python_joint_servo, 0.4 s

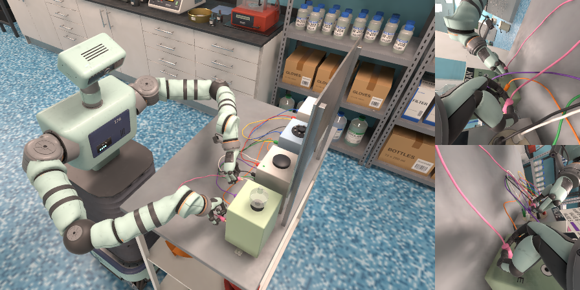R joints 80 39 -53 83 95 -65 -27, 625 -12 43, 46 0 -89, -1 100 0, 3, tips 14 28 91, 15 49 91, 6 38 53. L joints 80 61 -55 102 94 -64 -7, 599 130 87, 45 12 -89, -26 97 0, 3, tips 14 -27 90, 16 -48 91, 5 -38 53. Torso joints 186. Base. Camera 881 -459 864, -39 62 -68, 84 54 1
right.servo_j([1.395, 0.672, -0.931, 1.445, 1.666, -1.135, -0.467])
right.gripper.move(0.003)
right.move_thumb(0.014, 0.028, 0.091)
right.move_index(0.015, 0.049, 0.091)
right.move_middle(0.006, 0.038, 0.053)
left.servo_j([1.388, 1.072, -0.961, 1.789, 1.632, -1.111, -0.123])
left.gripper.move(0.003)
left.move_thumb(0.014, -0.027, 0.090)
left.move_index(0.016, -0.048, 0.091)
left.move_middle(0.005, -0.038, 0.053)
torso.move(0.186)
base.move(0.000, 0.000, 0.000)

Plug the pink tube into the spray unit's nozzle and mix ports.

right.servo_j([1.395, 0.673, -0.931, 1.447, 1.665, -1.134, -0.466])
right.gripper.move(0.000)
right.move_thumb(0.015, 0.033, 0.089)
right.move_index(0.016, 0.043, 0.087)
left.servo_j([1.389, 1.071, -0.962, 1.790, 1.630, -1.111, -0.119])
left.gripper.move(0.000)
left.move_thumb(0.014, -0.032, 0.089)
left.move_index(0.016, -0.043, 0.088)
left.move_middle(0.005, -0.038, 0.052)
